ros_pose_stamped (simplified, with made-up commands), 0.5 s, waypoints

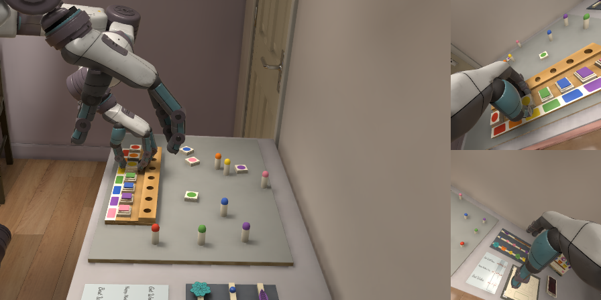R 616 -560 389, 0 0 -100, 100 0 0, 119, tips 21 -14 152, 30 130 154, 6 130 155. L 576 -14 53, 1 -2 -100, -100 -3 -1, 27, tips 21 -31 153, 33 -78 154, 9 -80 154. Base. Camera 691 -1271 722, 10 89 -44, 99 -7 8
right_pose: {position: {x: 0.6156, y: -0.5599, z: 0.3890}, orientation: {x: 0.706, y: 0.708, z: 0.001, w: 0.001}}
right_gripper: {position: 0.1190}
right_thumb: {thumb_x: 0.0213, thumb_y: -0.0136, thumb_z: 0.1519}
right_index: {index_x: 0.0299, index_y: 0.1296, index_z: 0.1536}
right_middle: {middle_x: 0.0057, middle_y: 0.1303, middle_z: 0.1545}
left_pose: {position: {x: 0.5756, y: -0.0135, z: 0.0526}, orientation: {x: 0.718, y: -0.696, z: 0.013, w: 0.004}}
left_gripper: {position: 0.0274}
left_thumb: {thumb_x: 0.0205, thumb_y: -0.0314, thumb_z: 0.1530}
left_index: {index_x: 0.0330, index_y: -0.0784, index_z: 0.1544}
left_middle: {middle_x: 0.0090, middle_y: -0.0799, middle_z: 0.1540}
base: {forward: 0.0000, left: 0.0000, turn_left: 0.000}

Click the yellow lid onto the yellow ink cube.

right_pose: {position: {x: 0.6163, y: -0.5597, z: 0.3887}, orientation: {x: 0.706, y: 0.708, z: 0.001, w: 0.001}}
right_thumb: {thumb_x: 0.0212, thumb_y: -0.0135, thumb_z: 0.1519}
left_pose: {position: {x: 0.5749, y: -0.0121, z: 0.0376}, orientation: {x: 0.718, y: -0.696, z: 0.011, w: 0.005}}
left_gripper: {position: 0.0109}
left_thumb: {thumb_x: 0.0269, thumb_y: -0.0812, thumb_z: 0.1319}
left_index: {index_x: 0.0300, index_y: -0.0533, index_z: 0.1444}
left_middle: {middle_x: 0.0074, middle_y: -0.0574, middle_z: 0.1437}
